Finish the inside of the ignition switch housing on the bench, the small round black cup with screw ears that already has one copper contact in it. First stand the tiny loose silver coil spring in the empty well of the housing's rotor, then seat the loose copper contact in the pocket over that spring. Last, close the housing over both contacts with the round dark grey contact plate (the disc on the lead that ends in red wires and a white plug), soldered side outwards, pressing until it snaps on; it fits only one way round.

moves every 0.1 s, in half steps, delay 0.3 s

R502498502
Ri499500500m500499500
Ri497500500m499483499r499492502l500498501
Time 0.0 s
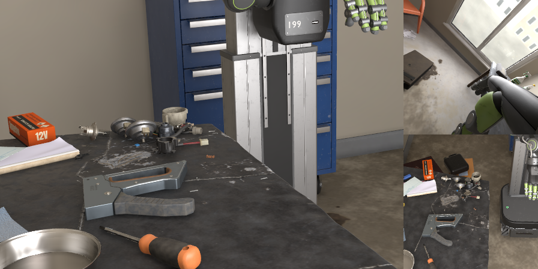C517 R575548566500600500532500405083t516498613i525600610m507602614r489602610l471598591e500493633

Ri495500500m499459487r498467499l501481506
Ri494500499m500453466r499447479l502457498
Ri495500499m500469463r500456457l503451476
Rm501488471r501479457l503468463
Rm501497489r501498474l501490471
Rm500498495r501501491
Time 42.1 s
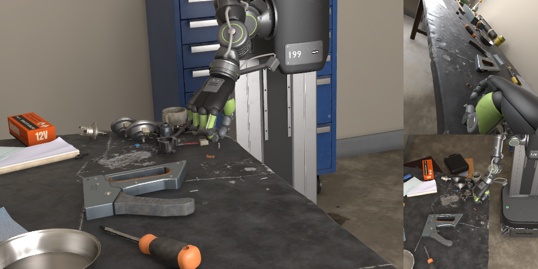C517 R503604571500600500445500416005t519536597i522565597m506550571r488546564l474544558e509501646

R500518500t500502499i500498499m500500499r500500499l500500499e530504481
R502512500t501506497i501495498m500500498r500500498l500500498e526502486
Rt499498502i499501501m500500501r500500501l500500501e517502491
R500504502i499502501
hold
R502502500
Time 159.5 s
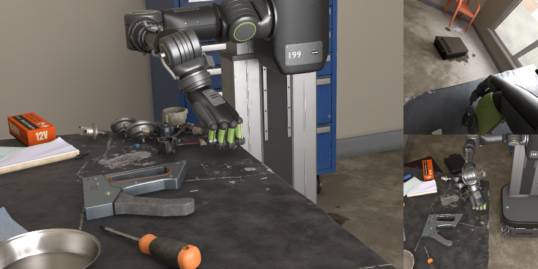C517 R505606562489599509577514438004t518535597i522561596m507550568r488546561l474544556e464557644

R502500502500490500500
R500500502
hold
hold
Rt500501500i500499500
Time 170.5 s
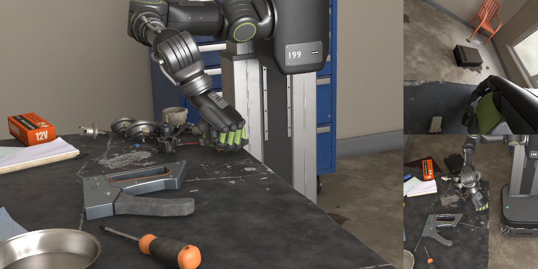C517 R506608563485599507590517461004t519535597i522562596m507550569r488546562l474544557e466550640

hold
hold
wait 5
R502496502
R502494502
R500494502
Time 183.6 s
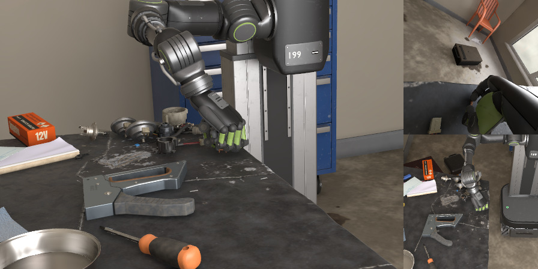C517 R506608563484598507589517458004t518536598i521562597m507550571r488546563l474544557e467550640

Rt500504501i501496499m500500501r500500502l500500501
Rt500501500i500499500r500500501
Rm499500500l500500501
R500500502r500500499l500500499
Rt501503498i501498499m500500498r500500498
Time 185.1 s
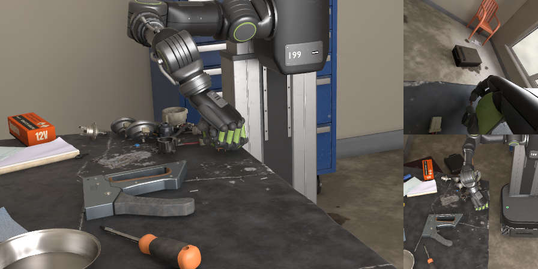C517 R506607563487599505591514460004t519535597i522561597m507550568r488546561l474544556e466551641

hold
Rt501501500i500499500
Rt500499500i500499500
Rt500499500i500501500
Rt499500500i500501500
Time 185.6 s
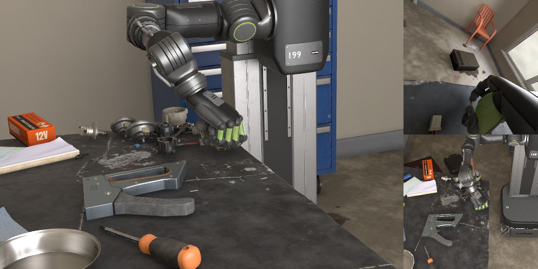C517 R506607563492600504592509461004t519535597i522561597m507550568r488546561l474544556e465553642

Rt500501500i500503500m500500501r500500501
Rt500503500i499502500m500500502r500500502l500500501
hold
R502500500t500499500i499504501l500500501
R504502499503508510500t500496500i499505501m500500501r500500501l500500501
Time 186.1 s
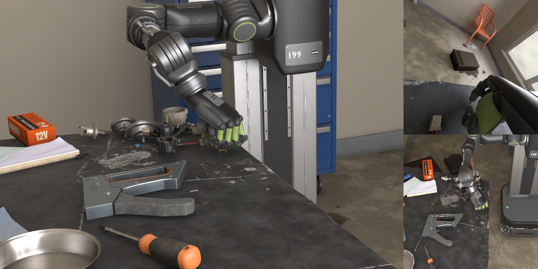C517 R506607563492600504592509461005t518535598i522562597m507550568r488546561l474544556e465553642

R504504497506514515500
R504504499506512513500
hold
R500502502500500502500
hold
hold
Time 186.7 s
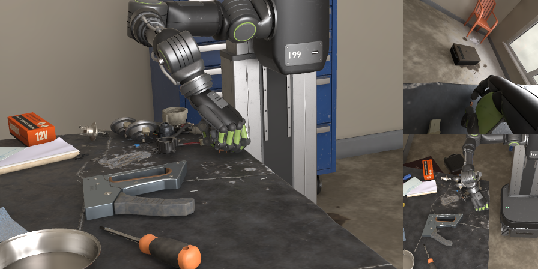C517 R506607563485599508588517456009t519533597i521568598m507550570r488546563l474544558e466550640

Rt500503500i500497500
Rt500505500i501495499
hold
Ri501495499
Ri501495499
Rt500497499i500499500
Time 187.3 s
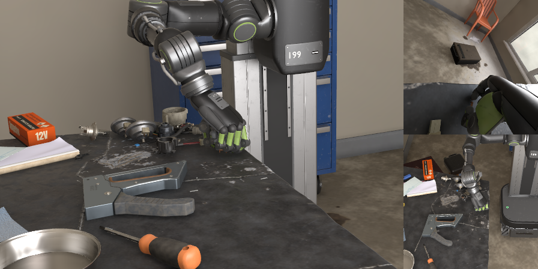C517 R506608563484598508588517456006t519535598i521566597m507550570r488546563l474544558e466550640

Rt500498498m500500499r500500499l500500499
Rt501502498i500498499m500500498r500500498
Rt500502500l500500498
Rt500502500m500500498
hold
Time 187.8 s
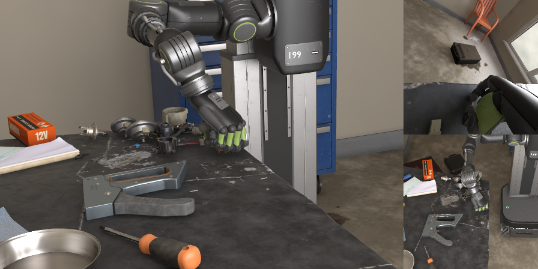C517 R506608563484598508588518456005t518535597i522562597m507550570r488546563l474544558e466550640

hold
Rr500501499
hold
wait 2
R502496500
R502492500500502500500
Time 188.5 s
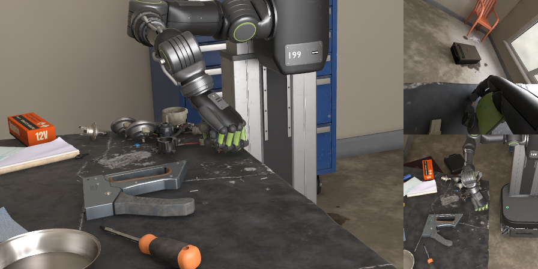C517 R506608563484598508588518456004t518535597i522562596m507550568r488547560l474544556e466550640

R500492502500516500500
R500492502500530500500
R502494500498538500500
R502496500498538500500
R502500500500538500500
R500500500500538500500
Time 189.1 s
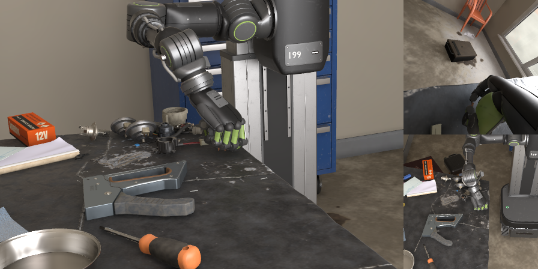C517 R506607563485598510583517447004t518535597i522562596m507550568r488547560l474544556e465552642

R500498500500540500500
R500498500498540500500
R502498500498540500500e495514509
R502500502500538500500
R500498502500538500500
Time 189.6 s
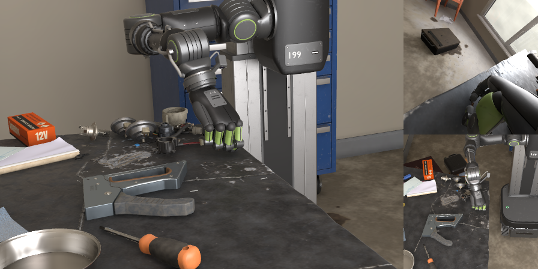C517 R506606563490599514558517420004t518535597i522562596m507550568r488547560l474544556e463559645

R500498500500538500500
R500498500498538500500
R502500500498538500500
R502498500500540500500
R500498502500540500500
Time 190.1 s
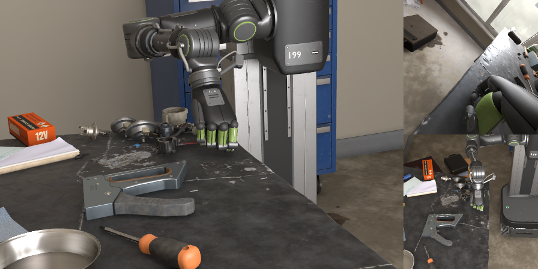C517 R506606562495599516528517406004t518535597i522562596m507550568r488547560l474544556e463562647

R500498502500538500500
R500500502500538500500
R500500500500538500500
R500500500498540500500
R500500500498540500500
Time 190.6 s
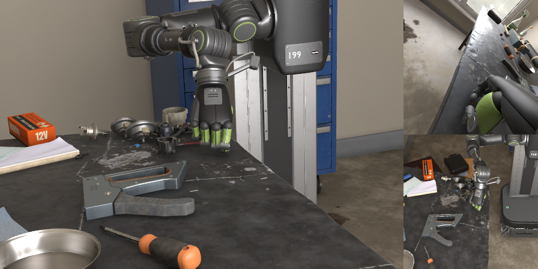C517 R506606563501599516495516401004t518535597i522562596m507550568r488547560l474544556e463561647

R502498502500536500500
R502500502500522500500
R502500502500510500500
R500500500
hold
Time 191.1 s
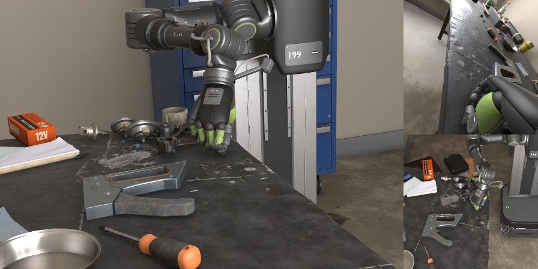C517 R506607562506599514464516408004t518535597i522562596m507550568r488547560l474544556e464556644

hold
hold
R502500502i500499500
hold
hold
Rr500499501
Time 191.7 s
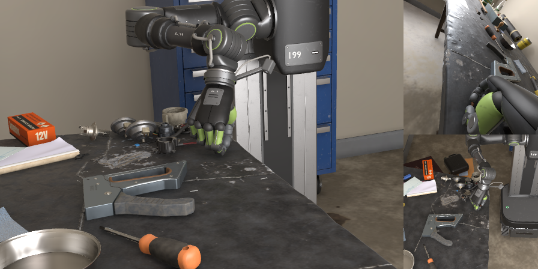C517 R506607562506599514462516409004t518535597i522562596m507550568r488547560l474544556e464555643

Rm500500501
hold
Rl500500501
hold
Rt500501499
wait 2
Rt500501500i500500499
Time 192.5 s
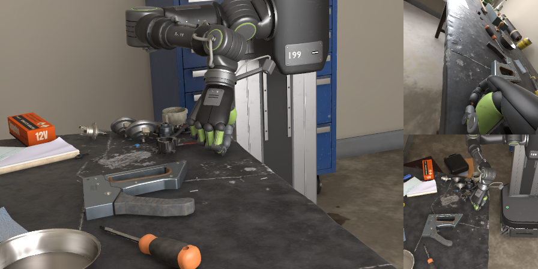C517 R506607562506599514462516409004t518535597i522562597m507550568r488546561l474544556e464555643

Rt500500501i500501500
Rt500499500
Rt500498500i500502501
Rt500495500i499506501m500500501r500500501l500500501
Rt500498500m500500502r500500502
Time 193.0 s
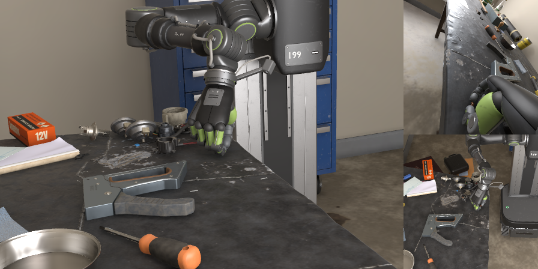C517 R506607562506599514462516409004t518535598i522562596m507550568r488546561l474544557e464555643

hold
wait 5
R500500502502500500500
R500502502504502499500
hold
R502502502
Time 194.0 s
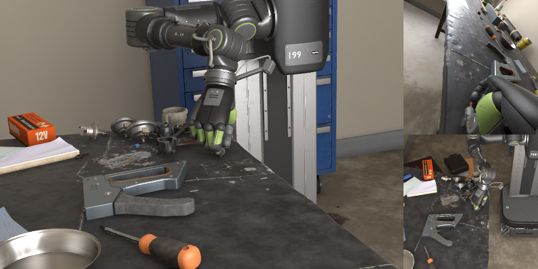C517 R506607562506599514462516409010t518532597i521568598m507550570r488546563l474544558e464555643

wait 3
Rt500503500i500497500
Rt500505500i500495499
Ri501495499
Ri501495499
R500498500i501495499
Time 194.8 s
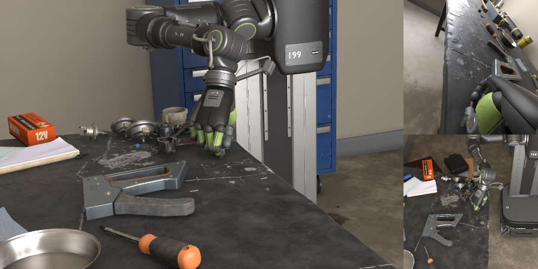C517 R506608563507599516461517409010t518532597i521568597m507550570r488546563l474544558e465554643

Rt500498499i500499499
Rm500500499r500500499l500500499
Rt501502498i500498499m500500498r500500498
Rt500502500l500500498
Rm500500498
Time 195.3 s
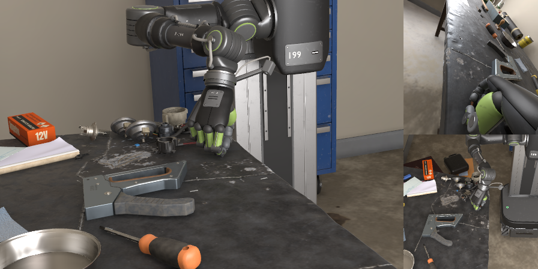C517 R506608563507598516461517409004t518536598i522563597m507550570r488546563l474544558e465554643

hold
Rr500501499
Rt501502499
hold
hold
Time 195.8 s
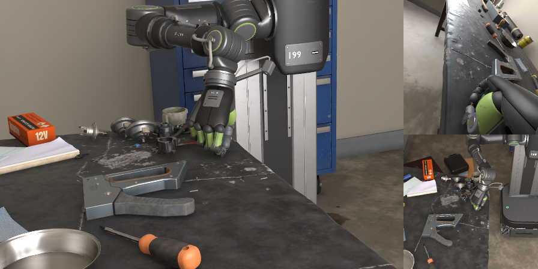C517 R506608563507598516461517409004t518535598i522562596m507550568r488546561l474544556e465554643

hold
R502496502
R502494502500498500500
R502492500500486500500
R502492500500470500500
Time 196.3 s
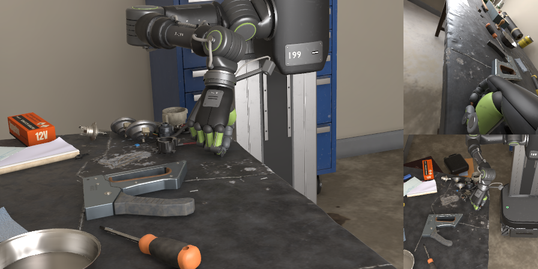C517 R505608563507598516461517409004t518535598i522562596m507550568r488547561l474544555e465554643

R502494500500462500500
R502498500498460500500
R502500502498460500500
R502498502500460498500
R502498500500460500500
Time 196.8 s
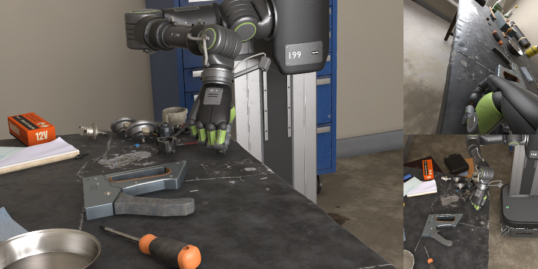C517 R506606562504598517477517404004t518535598i522562596m507550568r488547561l474544555e464557644

R502498500500460500500
R502500500500460500500
R502498502500460498500
R502498502498460500500
R502498502498460500500
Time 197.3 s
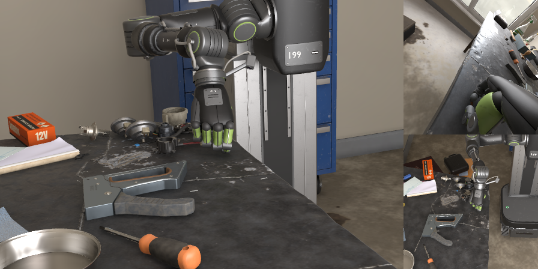C517 R506606562499599517507517402004t518535598i522562596m507550568r488547561l474544555e463561647

R502500502500460500500
R502500500500460500500
R502498500500460500500
R502498502500460500500
R502498502500460500500
